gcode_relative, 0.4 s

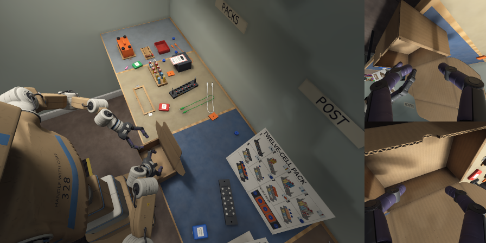R 421 -5 942, 46 39 -79, -1 90 44, 70, tips 0 -43 146, 0 43 147. L 391 116 966, 56 -52 -64, 69 73 2, 46, tips 0 31 146, 0 -31 146. Base. Camera 382 -319 1869, 24 44 -86, 90 -43 3

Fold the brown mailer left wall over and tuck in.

T1 G91 G1 X30.8 Y2.9 Z-46.5 A-9.8 B0.0 C0.0 S70.1
T2 G91 G1 X-42.2 Y27.5 Z16.2 A6.7 B7.7 C-9.7 S45.7
